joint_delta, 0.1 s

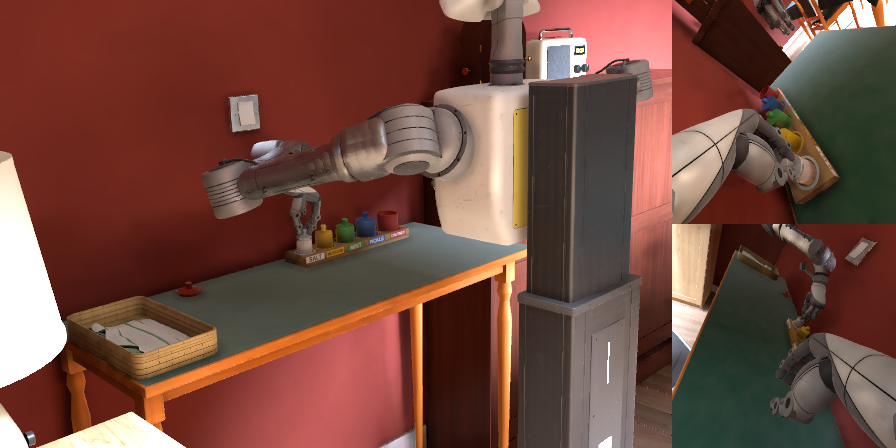R joints 21 96 -28 136 98 -43 -15, 461 -332 147, 0 0 -100, 50 87 0, 28, tips 15 28 134, 25 73 135, 7 73 135, -11 43 71. L joints 65 38 -61 95 82 -57 -29, 674 11 89, 17 0 -99, 0 100 0, 7, tips 17 -39 134, 26 -61 135, 6 -64 135, -11 -46 60. Torso joints 692. Base. Camera -876 1260 596, 73 -64 -24, -67 -74 -4

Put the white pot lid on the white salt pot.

Rt500500500i501501500m500500500r500500500 L498499499498498502498493t497488496i498506498m500507497r500500500 B500500500
